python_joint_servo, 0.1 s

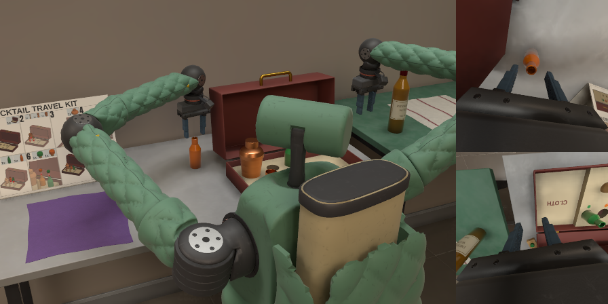R joints 32 123 -23 118 120 -87 12, 453 -636 240, 0 0 -100, 0 100 0, 40. L joints 104 13 -92 84 -77 92 -111, 791 -137 141, 0 0 -100, 4 100 0, 56. Torso joints 448. Base. Camera -773 709 956, 75 -48 -45, -53 -84 0
right.servo_j([0.559, 2.150, -0.409, 2.067, 2.098, -1.521, 0.209])
right.gripper.move(0.040)
left.servo_j([1.815, 0.227, -1.607, 1.472, -1.342, 1.611, -1.935])
left.gripper.move(0.056)
torso.move(0.448)
base.move(0.000, 0.000, 0.000)

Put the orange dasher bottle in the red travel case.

left.servo_j([1.790, 0.227, -1.620, 1.480, -1.364, 1.589, -1.931])
